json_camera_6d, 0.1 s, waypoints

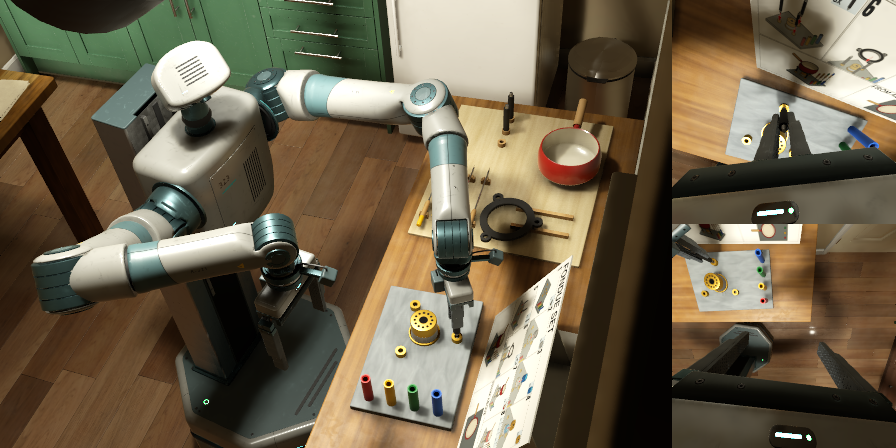R -64 198 1528, 13 66 74, -48 69 -54, 128. L 256 201 1798, 13 66 74, 16 72 -68, 15. Base. Camera 1588, -13 -66 -74
{"right": {"position": [-0.064, 0.198, 1.528], "rotation": [0.869, 0.284, -0.406, -0.479, 0.693, -0.539], "gripper": 0.128}, "left": {"position": [0.256, 0.201, 1.798], "rotation": [0.979, -0.202, 0.012, 0.156, 0.719, -0.677], "gripper": 0.015}, "base": [0.000, 0.000, 0.000]}

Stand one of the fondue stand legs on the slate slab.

{"right": {"position": [-0.064, 0.198, 1.528], "rotation": [0.868, 0.283, -0.407, -0.479, 0.692, -0.540], "gripper": 0.128}, "left": {"position": [0.259, 0.211, 1.810], "rotation": [0.980, -0.197, 0.017, 0.156, 0.719, -0.677], "gripper": 0.000}, "base": [0.000, 0.000, 0.000]}
